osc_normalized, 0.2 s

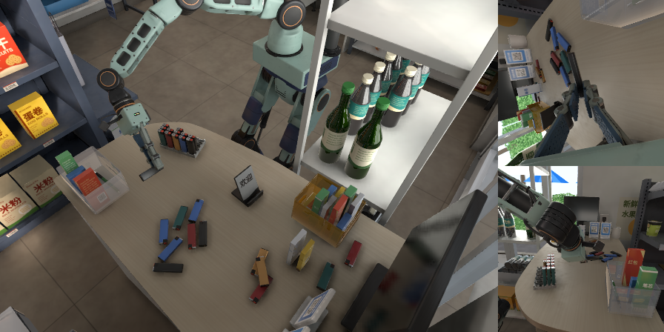R 694 101 79, 8 77 -63, 22 -63 -75, 10. Base. Camera 923 776 866, -43 -47 -77, -74 67 0

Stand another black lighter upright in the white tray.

[0.010, -0.013, 0.012, 0.198, 0.396, -0.312, 1.00, 0.000, 0.000, 0.000]
